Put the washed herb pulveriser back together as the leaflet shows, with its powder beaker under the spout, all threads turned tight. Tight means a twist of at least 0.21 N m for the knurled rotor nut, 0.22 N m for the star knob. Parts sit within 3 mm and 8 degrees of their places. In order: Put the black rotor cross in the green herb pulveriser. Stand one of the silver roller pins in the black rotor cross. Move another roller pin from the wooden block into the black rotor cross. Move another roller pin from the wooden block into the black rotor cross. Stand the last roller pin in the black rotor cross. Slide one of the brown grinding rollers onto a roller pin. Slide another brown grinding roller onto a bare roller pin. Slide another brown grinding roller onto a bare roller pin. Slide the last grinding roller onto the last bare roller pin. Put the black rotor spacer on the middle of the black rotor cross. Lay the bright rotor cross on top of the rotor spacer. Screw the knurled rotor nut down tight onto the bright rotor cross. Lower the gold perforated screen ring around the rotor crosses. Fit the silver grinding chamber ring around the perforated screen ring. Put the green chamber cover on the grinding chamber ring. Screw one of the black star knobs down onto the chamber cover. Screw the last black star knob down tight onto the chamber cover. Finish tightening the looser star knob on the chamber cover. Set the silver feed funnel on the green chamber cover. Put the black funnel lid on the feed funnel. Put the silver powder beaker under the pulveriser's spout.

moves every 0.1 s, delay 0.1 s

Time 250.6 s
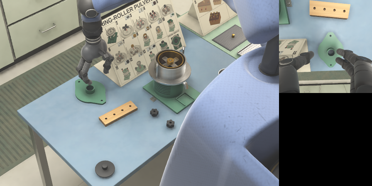C545 R461814586501600499420500440069t500452676i515544678m485544678e553672573

R486520498501494501500e481520491
R494515499501498501500e489515495
R498508500e497513498
R500505498e502515500
hold
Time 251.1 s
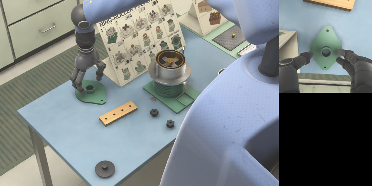C545 R453825586500600500427500432072t500452677i515546678m485547678e544680568

hold
hold
hold
hold
R500500499t500508500i500495500m500492500
R500501499t500510500m500490500
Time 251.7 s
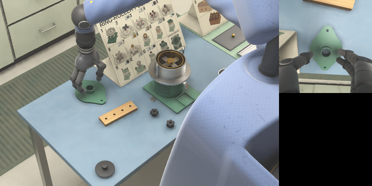C545 R454825586500600500427500432072t500452677i515546678m485547678e545681569

R499503499t500505500i500495500m500495500
R499503499t500505500i500495500m500495500
R500503498499500500500i500495500
R500503498t500501500i500499500m500499500
R500504499t500506499i500496499m500496499
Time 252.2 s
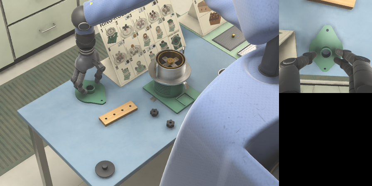C545 R453827586500600499426500432054t500461677i515539678m485537678e545683568

R500504499t500501500i500498500m500499500
R500504498t500504500i500496500m500497500
R500503498t500498500i500499500m500501500
R500503499m500501500
R500503499
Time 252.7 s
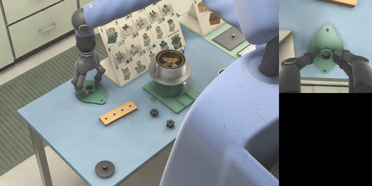C545 R453830586500600499426500432049t500464676i515536678m485536678e544685568

R500502498
hold
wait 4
Rt500504500i500496500m500496500
hold
Rt500504500i500496500m500496500
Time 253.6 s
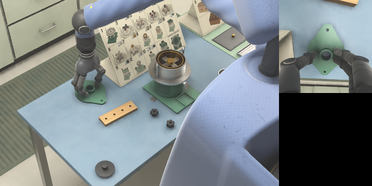C545 R453831586500600499426500432048t500464676i515535678m485535678e544686568

Rt500504500i500496500m500496500
Rt500504500i500496500m500496500
Rt500504500i500496500m500496500
Rt500504500i500496500m500496500
Rt500504500i500496500m500496500
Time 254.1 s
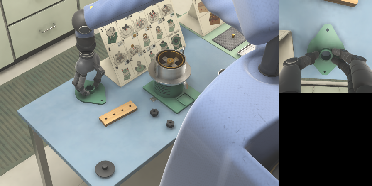C545 R453831586500600499426500432038t500469676i515529678m485530678e544686568

Rt500499500i500501500m500496500
Rt500504499i500497500m500498500
R500499499t500512496i500491498m500492498
Rt500519494i500486496m500488496
Rt500514496i500489497m500490497
Rt500515496i500488497m500489497
Rt500515495
Rt500516495i500487496m500488497
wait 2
Rt500517494i500486496m500487496
hold
R500497499t500518494
R500493498
R502486497501501500500t500519493i500484495m500485495
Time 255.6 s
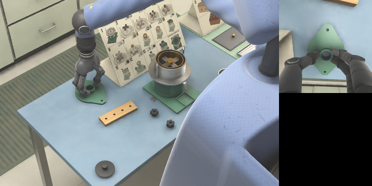C545 R453831586500600499426500432032t500472676i515527678m485527678e544686568

R506477496501502500500t500520493i500483495
R513468494500507500500
R522463491500514500500e526479514
R528459488500519500500e534477516
R533457485499523500500e540479516
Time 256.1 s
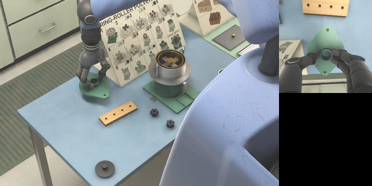C545 R461817583500600501417500444032t500472676i515527678m485527678e553677573

R536455484499524500500e543480515
R537454484499525499500e542481513
R537454483499525499500e540480510
R537455483499525499500e540481508
R539456485499525499500e542484507
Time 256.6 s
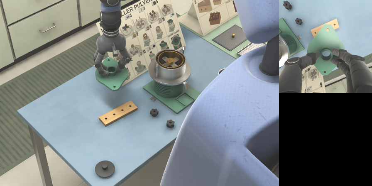C545 R480793575499600501401499487032t500472676i515527678m485527678e577664581

R541457489499524499500e545484506
R546464496499524499500e549487505
R550472505499525499500e553492504
R553482514499525499500e550485500
R553491522499525499500e551485498
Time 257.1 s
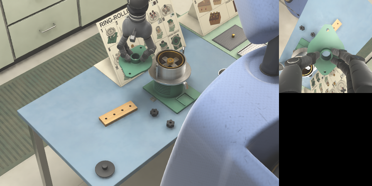C545 R505775573498600501405498533032t500472676i515527678m485527678e605656584

R551496525499525499500e551496498
R550498525499524499500e549503497
R545501523500521499500e544508497
R537503518500516499500e536510497
R526506512500510500500e524508497
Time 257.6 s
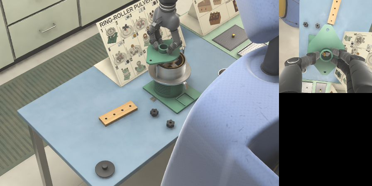C545 R532775587499600500428499569032t500472676i515527678m485527678e632653582

R514508507
R506507503
R502504500
R500501498
hold
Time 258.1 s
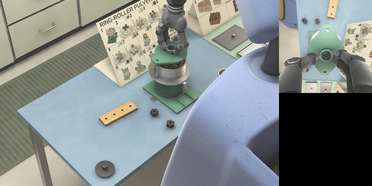C545 R538780590499600500432499573032t500472676i515527678m485527678e639656581

hold
hold
R500497499
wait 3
R500498498
R500500498
R501501499
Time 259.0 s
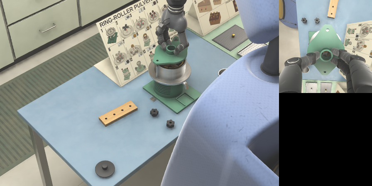C545 R538780590499600500432499573032t500472676i515527678m485527678e639656581

R501502499500501501500
R501501499
R501501499
R500500498
R499500498
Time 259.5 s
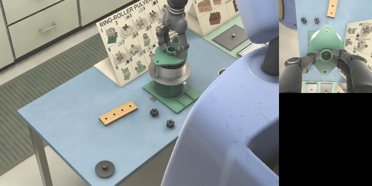C545 R538782590498600500433499574032t500472676i515527678m485527678e640658582

R499500499
R500501499
R500502498
R500502498
R499502499
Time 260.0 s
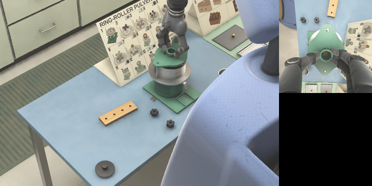C545 R538783590498600500433499574032t500472676i515527678m485527678e640659582

R499502499
R500501498
R500500498
R500500498
R500500499
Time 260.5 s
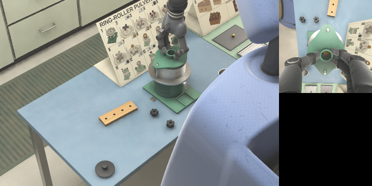C545 R538786590498600500433499574032t500472676i515527678m485527678e639660582

R500500499
R500500498
R500501498
R500501498
R499500499
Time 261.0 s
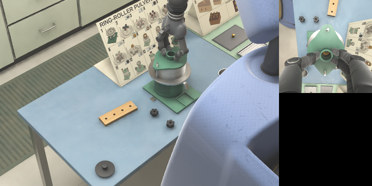C545 R538787590498600500433499574032t500472676i515527678m485527678e639661582

hold
hold
R500498499
hold
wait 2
R500497498
